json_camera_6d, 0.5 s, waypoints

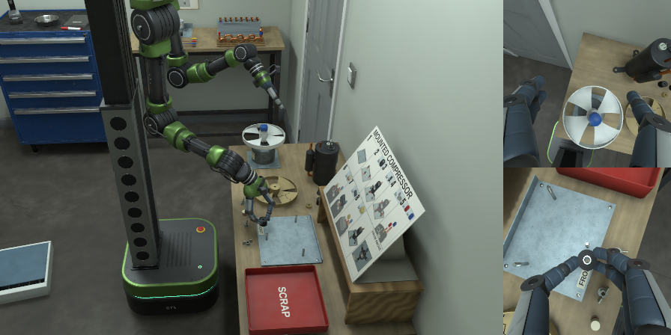R 39 182 1652, 23 96 16, -87 27 -40, 18, tips 0 -19 144, 12 17 146, -12 15 146. L 105 -288 1960, 51 62 60, 23 57 -79, 120, tips 0 69 146, 12 -68 147, -12 -68 147. Base. Camera 2017, 1 -81 -59
{"right": {"position": [0.039, 0.182, 1.652], "rotation": [0.429, 0.045, -0.902, -0.875, 0.270, -0.403], "gripper": 0.018, "thumb": [0.000, -0.019, 0.144], "index": [0.012, 0.017, 0.146], "middle": [-0.012, 0.015, 0.146]}, "left": {"position": [0.105, -0.288, 1.960], "rotation": [0.829, -0.540, -0.146, 0.235, 0.572, -0.786], "gripper": 0.120, "thumb": [0.000, 0.069, 0.146], "index": [0.012, -0.068, 0.147], "middle": [-0.012, -0.068, 0.147]}, "base": [0.000, 0.000, 0.000]}

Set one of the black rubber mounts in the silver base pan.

{"right": {"position": [0.050, 0.203, 1.639], "rotation": [0.428, 0.047, -0.902, -0.875, 0.271, -0.401], "gripper": 0.003, "thumb": [0.000, -0.001, 0.137], "index": [0.012, 0.001, 0.139], "middle": [-0.012, -0.001, 0.139]}, "left": {"position": [0.105, -0.288, 1.960], "rotation": [0.829, -0.540, -0.146, 0.235, 0.573, -0.785], "gripper": 0.120, "thumb": [0.000, 0.069, 0.146], "index": [0.012, -0.068, 0.147], "middle": [-0.012, -0.068, 0.147]}, "base": [0.000, 0.000, 0.000]}
